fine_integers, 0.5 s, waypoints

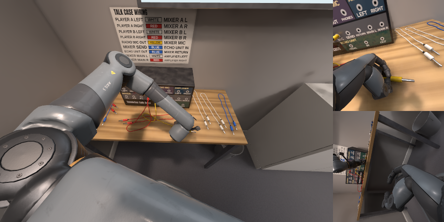R 81 -143 731, 21 96 19, 87 -10 -48, 12, tips 18 26 108, 26 66 109, 6 44 75, -13 40 67. L 485 39 799, 15 -34 -93, -83 -55 6, 0, tips 16 -35 107, 24 -50 108, 6 -44 67, -13 -41 60. Base. Head 21 52. Camera 120 27 1440, 57 22 -79, 36 -93 0
8109,-14253,73074,-13364,-6009,-10575,1250,1758,2618,10762,2574,6641,10874,560,4395,7452,-1308,3995,6670,48484,3939,79923,25381,-13515,4374,0,1624,-3542,10677,2417,-4973,10833,560,-4408,6747,-1328,-4064,5996,0,0,0,3675,9089

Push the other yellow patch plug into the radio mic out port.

8116,-14240,73080,-13365,-6010,-10574,1294,1737,2592,10802,2513,6678,10917,560,4396,7462,-1325,3990,6675,48393,4024,88045,26888,-10704,4797,0,1788,-4095,10490,2417,-4529,10574,560,-4405,6582,-1325,-4114,5892,-5,0,2,3654,9089
